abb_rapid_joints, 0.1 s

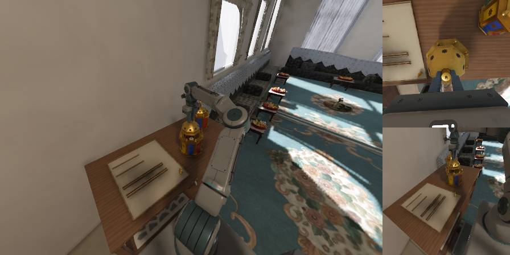R joints -103 -62 -100 73 -59 89 -7, 517 -369 297, 1 1 -100, 0 -100 -1, 23. Torso joints 531. Base. Camera -14 121 795, 58 -54 -61, -68 -74 1
MoveAbsJ [-102.9,-62.0,-99.9,73.1,-58.9,89.2,-6.7], vmax, fine, tool0;
g_MoveTo 22.8;
Set_torso [531.3];
Set_base [0.0,0.0,0.0];

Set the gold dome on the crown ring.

MoveAbsJ [-102.3,-62.3,-100.2,73.1,-59.3,88.9,-7.4], vmax, fine, tool0;
g_MoveTo 0.0;
